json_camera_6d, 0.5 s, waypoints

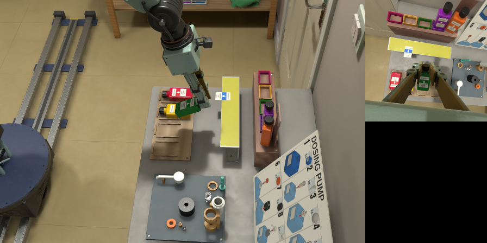R 67 -74 1354, 33 63 70, -9 76 -64, 24. Camera 1204, -6 -60 -80
{"arm": {"position": [0.067, -0.074, 1.354], "rotation": [0.940, -0.152, -0.306, -0.086, 0.761, -0.643], "gripper": 0.024}}

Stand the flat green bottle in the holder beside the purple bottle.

{"arm": {"position": [0.160, -0.127, 1.303], "rotation": [0.558, -0.483, -0.675, -0.104, 0.766, -0.635], "gripper": 0.020}}
